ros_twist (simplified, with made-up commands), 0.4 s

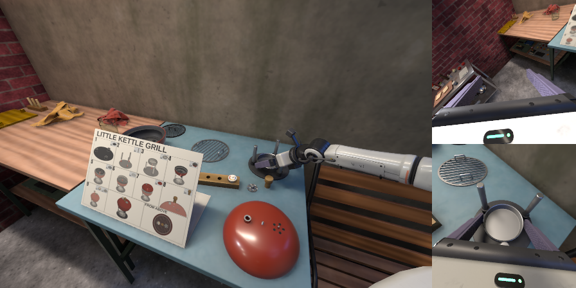R 574 -524 27, 71 -3 -71, -4 -100 0, 116. L 188 527 435, 80 33 -50, 15 -92 -37, 128. Base. Head -27 34. Camera 149 -40 525, 74 -38 -56, -45 -89 0

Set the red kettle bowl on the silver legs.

right_twist: {linear: {x: -0.005, y: 0.000, z: 0.037}, angular: {x: 0.00, y: 0.00, z: 0.00}}
right_gripper: {position: 0.116}
left_twist: {linear: {x: 0.000, y: 0.000, z: 0.000}, angular: {x: 0.00, y: 0.00, z: 0.00}}
left_gripper: {position: 0.128}
cmd_vel: {linear: {x: 0.000, y: 0.000}, angular: {z: 0.000}}
head: {pan: 0.00, tilt: 0.00}
